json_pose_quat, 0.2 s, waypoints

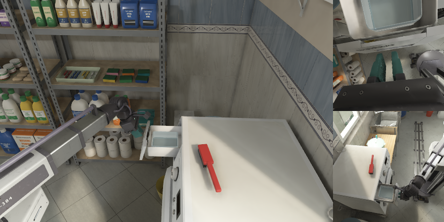R 427 541 1106, 41 1 -91, 1 -100 0, 16. Base. Camera 603 -266 1869, -4 79 -61, 100 5 0
{"arm": {"position": [0.427, 0.541, 1.106], "rotation": [0.001, -0.978, -0.006, -0.207], "gripper": 0.016}, "base": [0.000, 0.000, 0.000]}

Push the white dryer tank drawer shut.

{"arm": {"position": [0.434, 0.541, 1.106]}}
